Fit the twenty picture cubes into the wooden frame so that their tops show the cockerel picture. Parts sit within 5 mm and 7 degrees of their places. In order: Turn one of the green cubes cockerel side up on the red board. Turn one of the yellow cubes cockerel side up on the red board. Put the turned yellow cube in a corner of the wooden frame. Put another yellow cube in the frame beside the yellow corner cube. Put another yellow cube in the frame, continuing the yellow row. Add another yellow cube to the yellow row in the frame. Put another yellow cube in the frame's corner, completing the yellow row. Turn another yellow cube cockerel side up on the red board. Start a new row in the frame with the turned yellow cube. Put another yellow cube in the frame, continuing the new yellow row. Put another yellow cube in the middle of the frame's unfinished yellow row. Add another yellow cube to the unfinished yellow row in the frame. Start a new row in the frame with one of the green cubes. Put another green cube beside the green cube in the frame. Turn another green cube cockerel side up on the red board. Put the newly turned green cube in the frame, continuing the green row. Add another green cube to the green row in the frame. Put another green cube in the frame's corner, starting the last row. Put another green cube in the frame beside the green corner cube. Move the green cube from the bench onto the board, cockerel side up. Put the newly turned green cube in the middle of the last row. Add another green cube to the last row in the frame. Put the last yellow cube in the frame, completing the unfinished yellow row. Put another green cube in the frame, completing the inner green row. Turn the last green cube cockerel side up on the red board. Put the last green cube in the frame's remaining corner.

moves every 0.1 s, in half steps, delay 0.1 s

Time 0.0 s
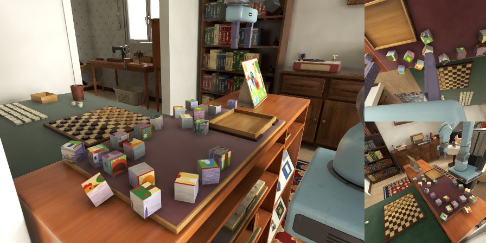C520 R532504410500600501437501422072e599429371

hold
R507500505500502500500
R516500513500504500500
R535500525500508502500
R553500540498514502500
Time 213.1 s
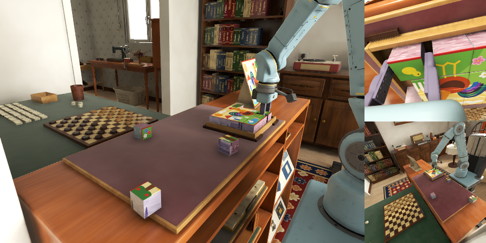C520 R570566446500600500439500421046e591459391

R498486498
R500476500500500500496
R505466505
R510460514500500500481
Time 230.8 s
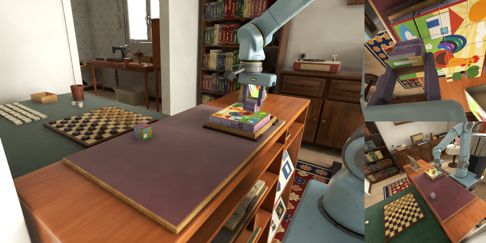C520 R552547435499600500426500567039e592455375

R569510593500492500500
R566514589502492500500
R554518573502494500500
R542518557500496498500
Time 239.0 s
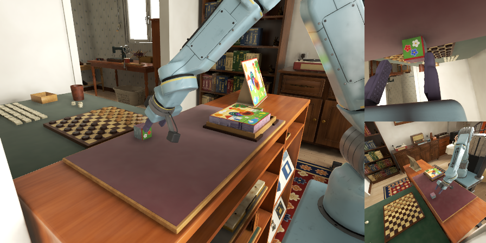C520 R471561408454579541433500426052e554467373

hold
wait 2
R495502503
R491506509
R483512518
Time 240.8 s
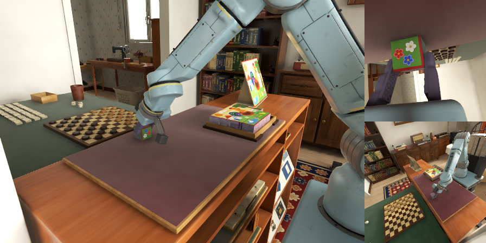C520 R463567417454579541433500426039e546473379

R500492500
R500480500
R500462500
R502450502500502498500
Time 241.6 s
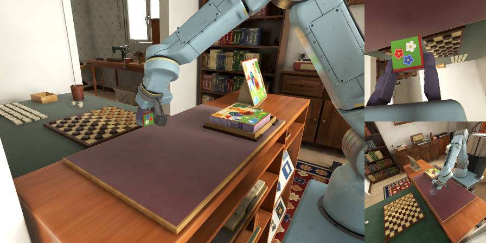C520 R465555418463584540426500433039e553470383

R556498516446556470500
R556500516439558473500
R554500516436558478500
R552502516437560487500
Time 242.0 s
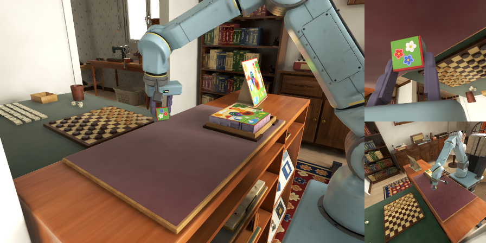C520 R477553422495599513405499468039e553473393

R550504518436560495500
R546506519435560502500
R545508521436560509500e554510571
R543508521437560515500
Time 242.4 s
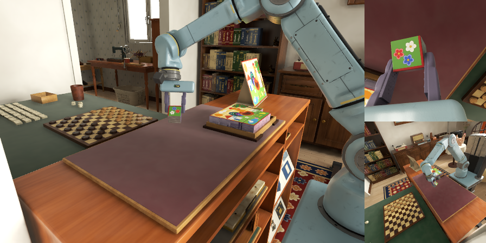C520 R488554425495594467401499513039e558476407

R539512524442556522500
R533514521452550523500
R526522518467538519500
R516528513480526513500
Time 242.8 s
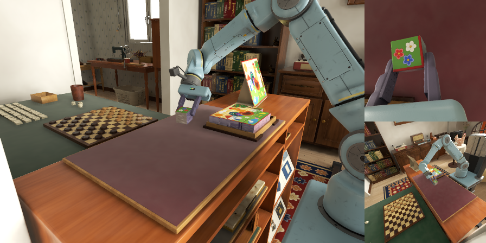C520 R496556429462570440415499552039e571477419

R507528507489514506500
R504520503
R502512500
hold
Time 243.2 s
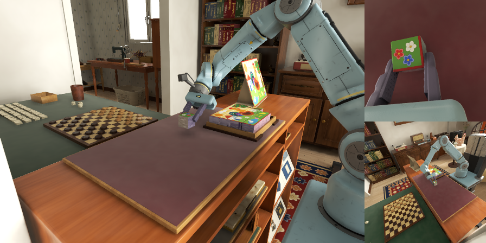C520 R498561431451562438422500562039e575479423

hold
hold
R500506500
R500514500
R502522500
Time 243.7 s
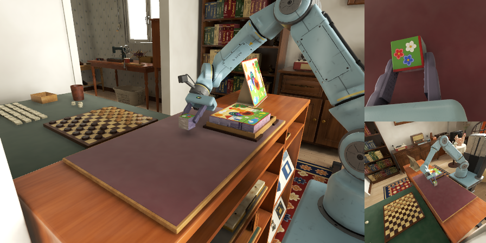C520 R498562431451562439422500562039e574480424

R504526501
R502522500
R502512500500500500513
R500504498
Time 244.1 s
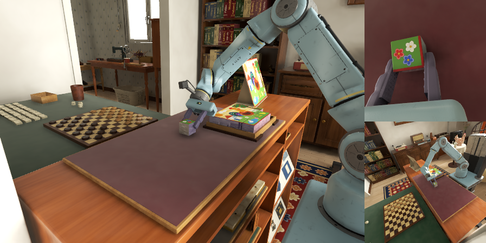C520 R499567431451562439422500562039e573482426

hold
hold
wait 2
R500500502
R497496504
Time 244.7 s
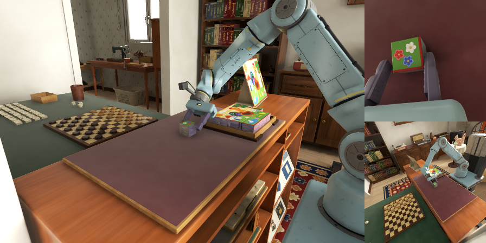C520 R499567431451562438422500562052e573482426

R498490502
R498480500
R500462500
R500446498502498500500
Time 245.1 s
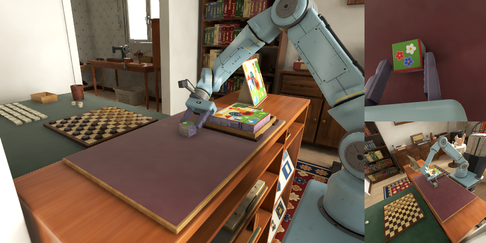C520 R498566431451562438422500562052e574481425

R503448494509482495500
R504460488516464488500
R504480484528444486500
R505492481539428486500
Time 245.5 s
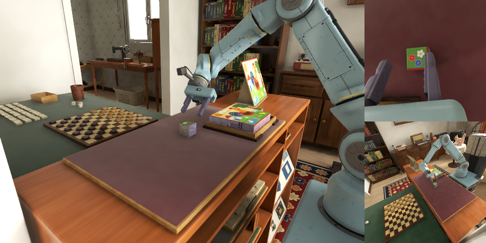C520 R499555430462567437414500551052e573477420

R505500482544420488500
R504504484547420495500
R502504486548420503500
R500504488547420509500
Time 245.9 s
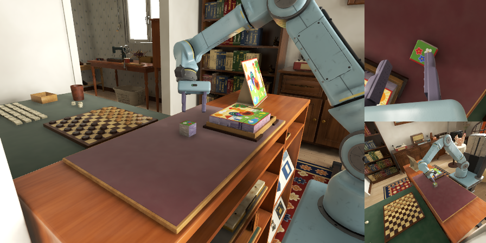C520 R500554427501588452400499496052e565477414

R498506488546420515500
R494508487541424520500e516472460
R494512489531436521500
R495516493521450519500
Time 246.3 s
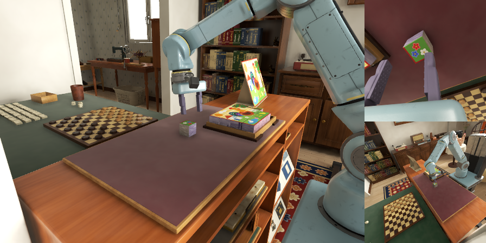C520 R499555424509599488420500440052e565471404

R495516493512468514500
R498514498505486507500
R500510500
hold
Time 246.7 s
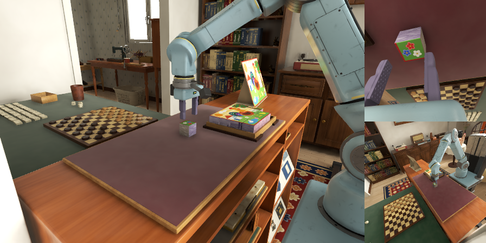C520 R498558423500600500438500421052e568469402

hold
hold
R498504500
R498510500
R500518502
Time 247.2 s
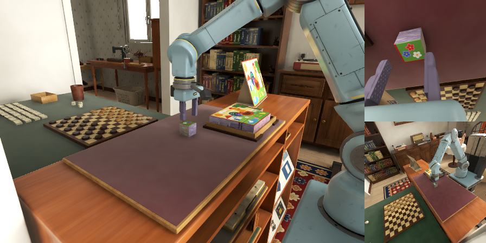C520 R498559423500600500438500421052e567469402

R500520502
R500520500
R500514500500502500480
R502506502
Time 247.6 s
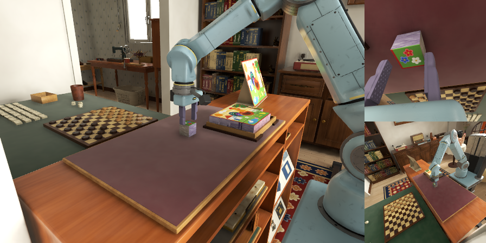C520 R498563423500600500438500421052e566470404

R501502504
hold
hold
hold
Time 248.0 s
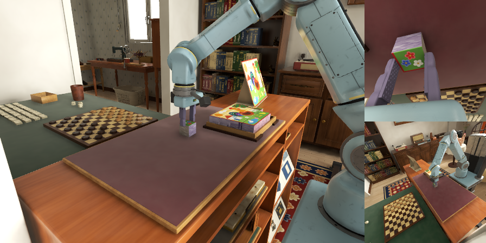C520 R498564423500600499438499422039e566471404

R502492500502500500490
R502480500
R500460500
R502446502
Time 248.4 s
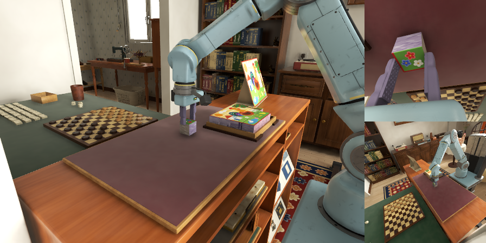C520 R499562423500600500438500422039e567470403

R523444509500512500500
R549450522498528500500
R578460536498546498500
R596470545500558498500
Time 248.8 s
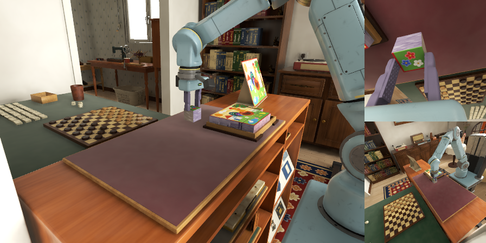C520 R504550426500600500430500429039e573465398

R608476550500564500500
R610478551500564500500
R611484553500566498500
R610490551500564498500
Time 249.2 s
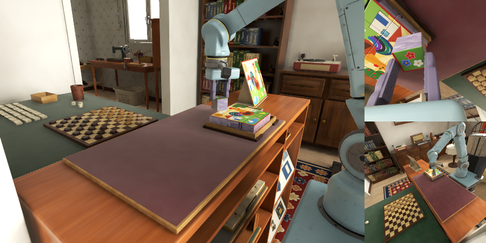C520 R527544437500600500405500469039e585460390

R613500553500566500500
R611506553500566500500
R607510552498566500500
R608512550500564500500
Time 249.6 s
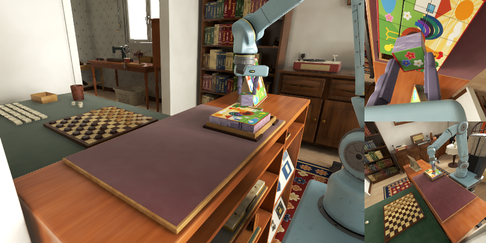C520 R551544448500600500402500518039e593457387

R594516544500554498500
R570520533500542498500
R543520523500526498500
R521514509500512500500
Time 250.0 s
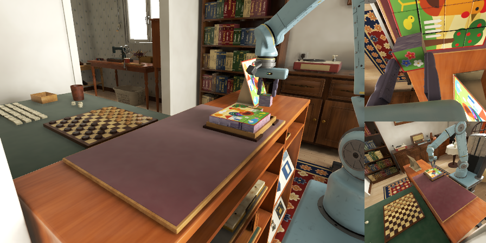C520 R571547457500600500417500556039e596458389

R506506503
hold
hold
R500500500
hold
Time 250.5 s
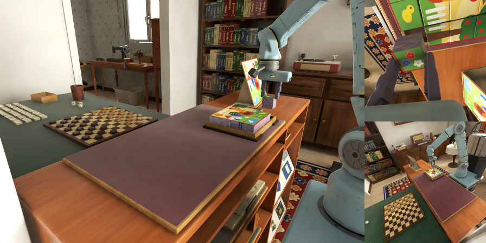C520 R574549459500600500421500561039e596458391

R500502500
R500508500
R498516500e504502511
R496524499
R498526502
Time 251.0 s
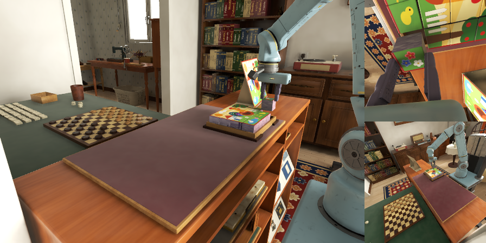C520 R574552459500600500421500561039e597459392

R494526501
R496526499
R498528500
R502524500500502500500
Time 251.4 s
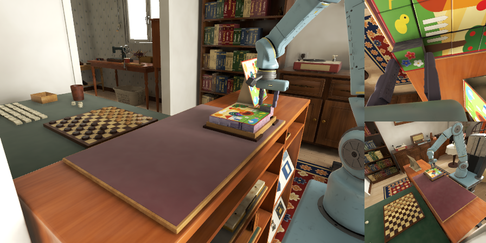C520 R573557459500600500420500561039e596460395

R502518500
R502508500
hold
hold
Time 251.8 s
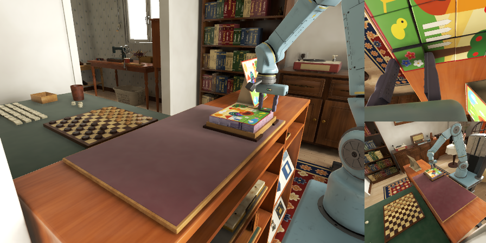C520 R573561459500600500421500561039e595460397

R500500500500500500510
R500500500500500500507
hold
hold
hold
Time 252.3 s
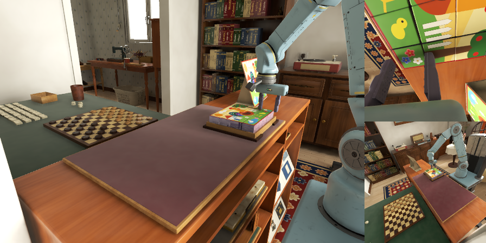C520 R573561459500600500421500561046e595460397

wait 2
R498498502
R498490502
R500478500500500500504
R500456500
R500436500500500500512
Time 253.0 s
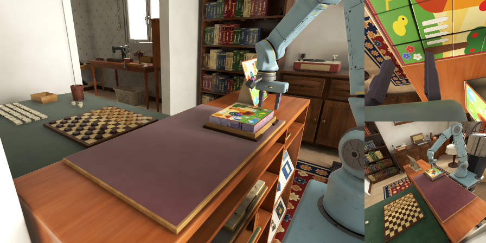C520 R573557459500600500421500561050e596460396

R500416498
R500404500500500500512
R500404500
R500414500500498500506
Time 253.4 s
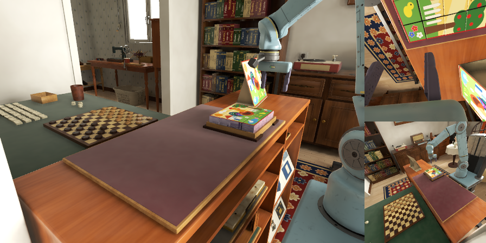C520 R573541459500600500421500561066e597457388

R500436500
R500460500
R500482500
R500496500
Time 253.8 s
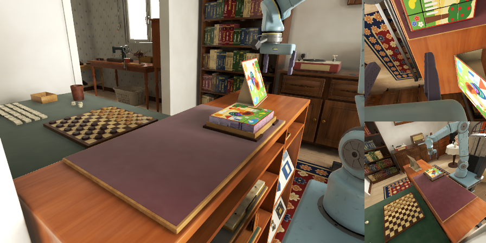C520 R573526459500600501421500561072e598456383

hold
hold
hold
hold
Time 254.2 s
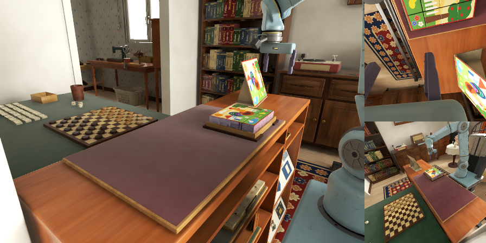C520 R573526459500600500421500561072e598456383

hold
hold
hold
hold
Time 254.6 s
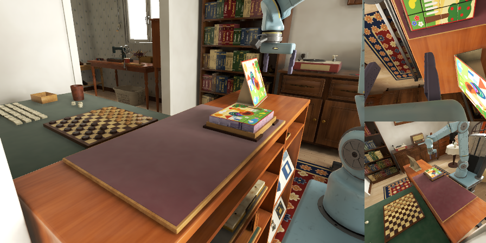C520 R573526459500600500421500561072e598456383

done
